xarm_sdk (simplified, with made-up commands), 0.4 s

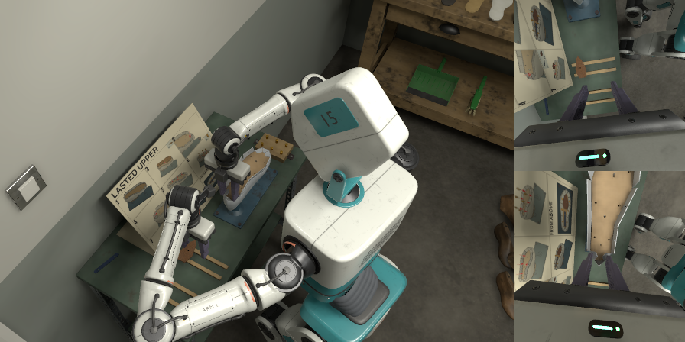R 399 87 141, 0 0 -100, -97 -25 0, 32. L 320 293 167, 0 -1 -100, -97 -26 0, 56. Base. Camera -216 607 1359, 41 -43 -81, -71 -70 1
right.set_servo_cartesian([398.8, 86.8, 140.8, -179.9, 0.1, -75.3])
right.set_gripper_position(211)
left.set_servo_cartesian([320.2, 293.1, 166.8, -179.9, -0.4, -75.2])
left.set_gripper_position(369)
base.move(0.0, 0.0, 0.0)

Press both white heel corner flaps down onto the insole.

right.set_servo_cartesian([398.7, 86.5, 133.4, -179.8, 0.1, -75.3])
right.set_gripper_position(189)
